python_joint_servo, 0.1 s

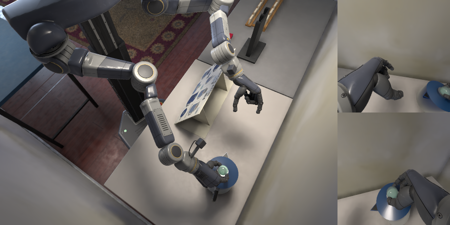R joints -39 69 93 54 -20 -48 -19, 703 9 195, 13 67 -73, 98 -20 0, 19, tips 14 22 124, 14 68 125, 7 45 63, -10 43 56, -22 41 51. L joints 60 71 -91 101 30 -56 109, 605 226 282, 43 -47 -77, -74 -67 0, 47, tips 15 -4 125, 15 -89 126, 6 -43 74, -10 -41 66, -21 -39 59. Torso joints 653. Base. Camera 761 -195 1028, -42 22 -88, 63 77 -11
right.servo_j([-0.685, 1.211, 1.625, 0.935, -0.355, -0.832, -0.328])
right.gripper.move(0.019)
right.move_thumb(0.014, 0.022, 0.124)
right.move_index(0.014, 0.068, 0.125)
right.move_middle(0.007, 0.045, 0.063)
right.move_ring(-0.010, 0.043, 0.056)
right.move_little(-0.022, 0.041, 0.051)
left.servo_j([1.040, 1.233, -1.593, 1.757, 0.527, -0.984, 1.902])
left.gripper.move(0.047)
left.move_thumb(0.015, -0.004, 0.125)
left.move_index(0.015, -0.089, 0.126)
left.move_middle(0.006, -0.043, 0.074)
left.move_ring(-0.010, -0.041, 0.066)
left.move_little(-0.021, -0.039, 0.059)
torso.move(0.653)
base.move(0.000, 0.000, 0.000)

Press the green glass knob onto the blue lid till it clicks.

right.servo_j([-0.679, 1.194, 1.626, 0.916, -0.337, -0.815, -0.338])
right.gripper.move(0.005)
right.move_thumb(0.017, 0.054, 0.114)
right.move_index(0.020, 0.038, 0.113)
right.move_middle(0.007, 0.044, 0.063)
right.move_ring(-0.010, 0.044, 0.056)
right.move_little(-0.021, 0.041, 0.051)
left.servo_j([1.039, 1.233, -1.593, 1.756, 0.528, -0.983, 1.901])
left.move_index(0.015, -0.090, 0.126)
left.move_ring(-0.010, -0.041, 0.065)
left.move_little(-0.022, -0.039, 0.059)
